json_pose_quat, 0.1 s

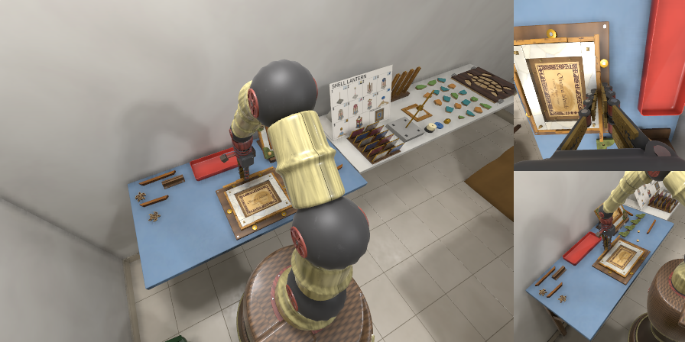R 544 -93 79, -1 -1 -100, 100 -9 -1, 8. Base. Camera 41 154 899, 50 -30 -81, -52 -86 0
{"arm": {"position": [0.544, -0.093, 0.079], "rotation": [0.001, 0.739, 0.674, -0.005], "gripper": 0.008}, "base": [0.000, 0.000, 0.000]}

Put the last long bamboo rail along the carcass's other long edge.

{"arm": {"position": [0.545, -0.091, 0.070], "rotation": [-0.001, 0.739, 0.674, -0.002], "gripper": 0.000}}
